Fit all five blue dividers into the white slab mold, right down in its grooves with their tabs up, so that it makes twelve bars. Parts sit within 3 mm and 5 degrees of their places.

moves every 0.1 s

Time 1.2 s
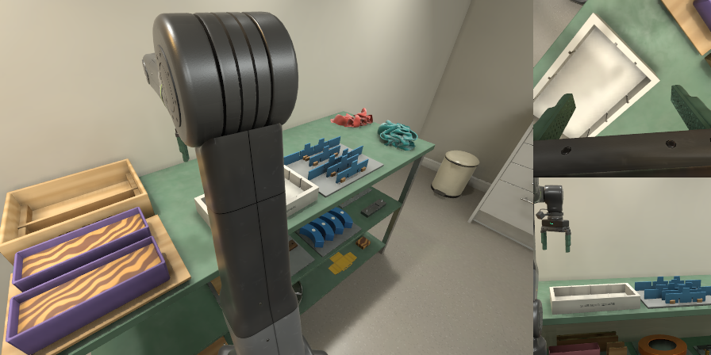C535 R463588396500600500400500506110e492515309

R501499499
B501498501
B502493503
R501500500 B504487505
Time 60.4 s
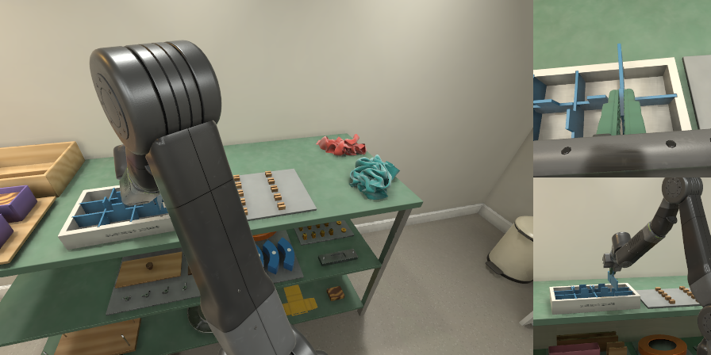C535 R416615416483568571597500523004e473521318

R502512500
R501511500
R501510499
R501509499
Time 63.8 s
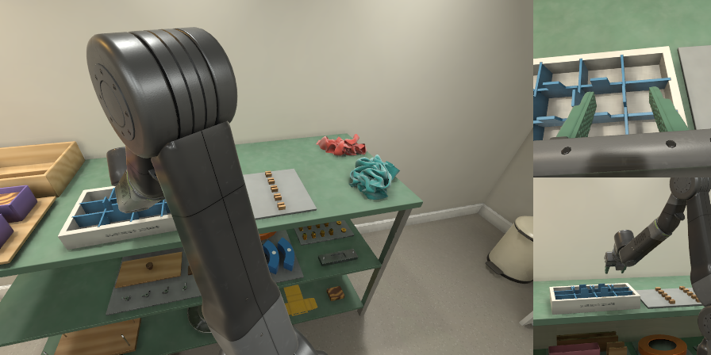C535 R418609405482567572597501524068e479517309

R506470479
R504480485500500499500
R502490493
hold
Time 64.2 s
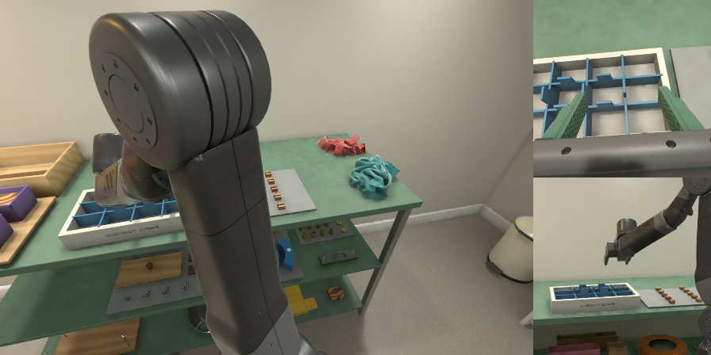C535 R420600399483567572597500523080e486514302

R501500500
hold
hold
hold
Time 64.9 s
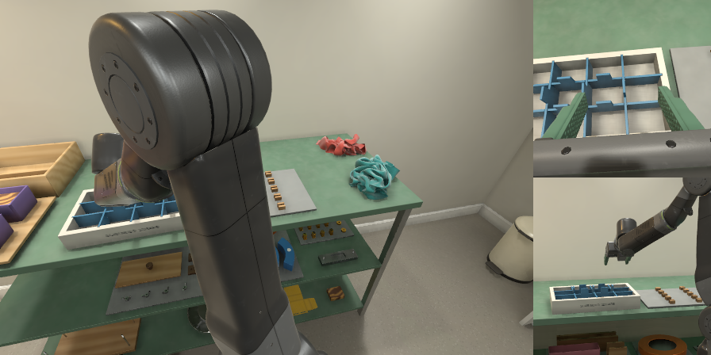C535 R420600398483567572597500523080e486514301

done
